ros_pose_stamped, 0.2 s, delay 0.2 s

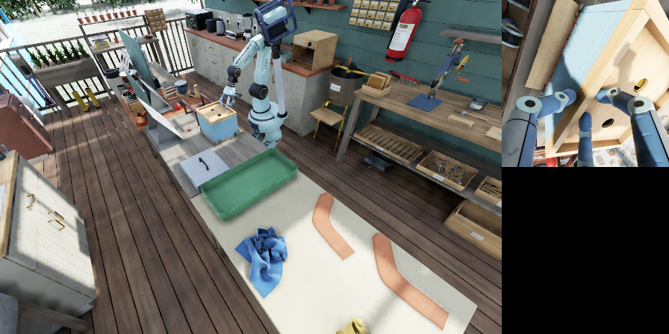R 286 12 203, 40 1 -92, 92 -3 40, 30, tips 0 -23 147, 20 11 146, -20 12 147. Base. Camera 1001 1305 984, -41 -58 -70, -79 61 -5
pose: {position: {x: 0.2859, y: 0.0124, z: 0.2034}, orientation: {x: 0.701, y: 0.684, z: 0.148, w: 0.138}}
gripper: {position: 0.0301}
thumb: {thumb_x: 0.0000, thumb_y: -0.0226, thumb_z: 0.1466}
index: {index_x: 0.0202, index_y: 0.0115, index_z: 0.1465}
middle: {middle_x: -0.0203, middle_y: 0.0117, middle_z: 0.1466}
base: {forward: 0.0000, left: 0.0000, turn_left: 0.000}

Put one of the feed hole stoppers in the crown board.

pose: {position: {x: 0.3041, y: -0.0022, z: 0.2481}, orientation: {x: 0.714, y: 0.670, z: 0.148, w: 0.136}}
gripper: {position: 0.0549}
thumb: {thumb_x: 0.0000, thumb_y: -0.0356, thumb_z: 0.1466}
index: {index_x: 0.0305, index_y: 0.0177, index_z: 0.1465}
middle: {middle_x: -0.0303, middle_y: 0.0177, middle_z: 0.1466}
base: {forward: 0.0000, left: 0.0001, turn_left: 0.000}
